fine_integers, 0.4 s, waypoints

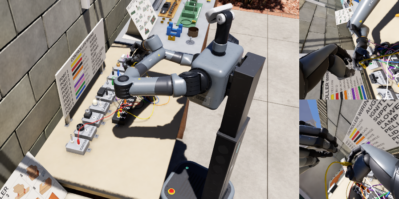R 546 24 226, -60 80 3, 79 58 23, 0, tips 16 34 107, 25 55 109, 6 45 64, -14 43 57. L 537 6 302, 50 36 -79, -59 81 0, 25, tips 17 -27 123, 25 -68 124, 6 -68 124, -13 -40 66. Base. Camera -343 1288 1361, 38 -64 -66, -85 -53 3
54627,2410,22621,-5548,-15132,-9126,0,1618,3392,10701,2470,5547,10882,560,4452,6402,-1354,4270,5657,53724,613,30166,-7686,23739,2662,2474,1702,-2654,12324,2542,-6777,12421,560,-6780,12436,-1309,-3999,6636,0,0,0

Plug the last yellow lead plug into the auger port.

54638,2427,22619,-5560,-15118,-9116,39,1977,4480,10207,2381,4654,10368,560,4453,6392,-1343,4286,5726,53793,704,24382,-7802,23700,2693,2463,1709,-2633,12327,2533,-6783,12418,560,-6848,12434,-1326,-3997,6646,-1,0,-1
